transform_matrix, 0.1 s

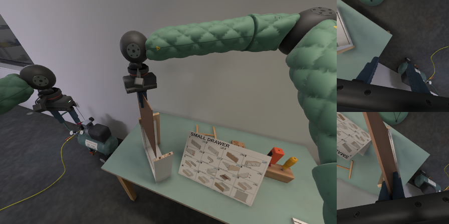R 553 106 520, 0 1 -100, -42 91 1, 3. L 560 467 423, 0 0 -100, 0 100 0, 62. Base. Camera 149 6 801, 78 -1 -62, 0 -100 0
right matrix: -0.909 -0.417 0.005 0.553 -0.417 0.909 0.010 0.106 -0.009 0.007 -1.000 0.520; gripper: 0.003
left matrix: -1.000 0.005 -0.001 0.560 0.005 1.000 0.000 0.467 0.001 0.000 -1.000 0.423; gripper: 0.062
base: 0.000 0.000 0.000

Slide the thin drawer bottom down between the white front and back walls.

right matrix: -0.911 -0.412 0.014 0.553 -0.412 0.911 0.000 0.110 -0.013 -0.006 -1.000 0.518; gripper: 0.000
left matrix: -1.000 0.005 0.000 0.560 0.005 1.000 0.000 0.467 0.000 0.000 -1.000 0.423
